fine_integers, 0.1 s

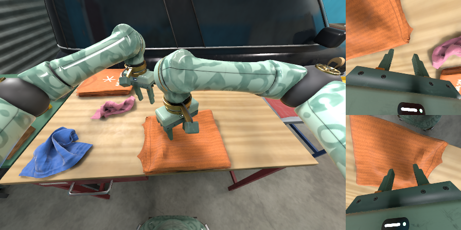R 411 -17 921, -1 -4 -100, -54 84 -3, 50. L 570 113 928, -3 -7 -100, 44 89 -8, 49. Base. Head 0 49. Camera 197 0 1250, 66 0 -75, 0 -100 0
41078,-1713,92111,8692,-29927,580,4959,57038,11254,92812,-7080,-30456,1193,4926,0,0,0,0,8501

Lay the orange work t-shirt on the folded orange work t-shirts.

43448,-4617,92255,10877,-29166,435,4959,57516,10842,92846,-9292,-29774,1044,4926,-1,11,0,0,8478
